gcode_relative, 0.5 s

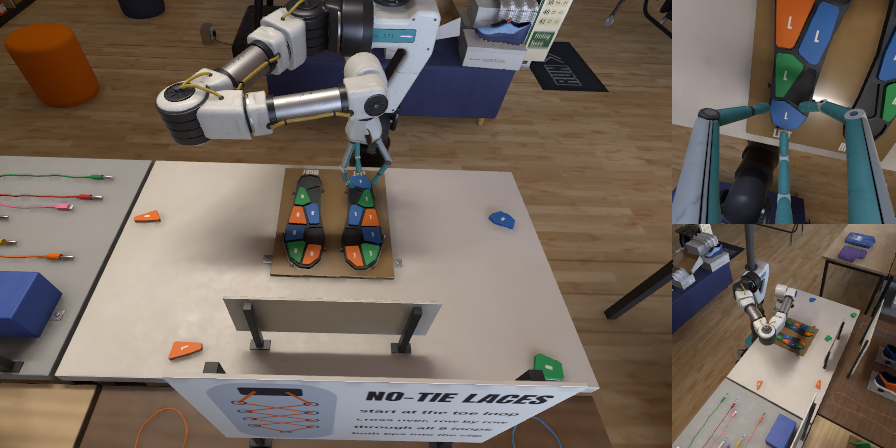R 272 -60 39, -2 7 -100, -34 -94 -6, 51, tips 0 -31 199, 28 16 199, -28 16 199. Base. Camera 992 -161 733, -63 3 -78, 1 100 3

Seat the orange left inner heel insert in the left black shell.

G91 G1 X64.7 Y-60.2 Z5.7 A-2.6 B-0.9 C-42.4 S35.4
M100 (thumb) 0.0 4.3 -1.0
M100 (index) -5.1 -2.9 -1.0
M100 (middle) 5.5 -3.0 -1.0
